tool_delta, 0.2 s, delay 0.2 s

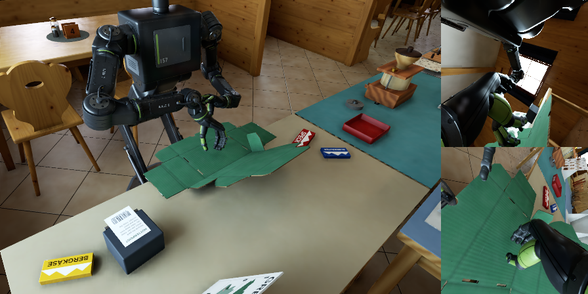R 4 689 880, 1 94 -35, 83 18 53, 30, tips 15 25 124, 21 70 125, 4 71 125, -12 71 122, -28 73 109. L -47 652 1051, -38 35 -86, 60 80 6, 73, tips 15 -3 124, 21 -91 125, 4 -90 126, -13 -91 122, -28 -91 108. Base. Camera 1517, 4 62 79, 100 -6 0

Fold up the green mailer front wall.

R500516502499532496501t500499501i500500501m500500501r500500500l500499500 L561511535517474497499t500500500i500500500m500500500r500500500l500498499 B500500500
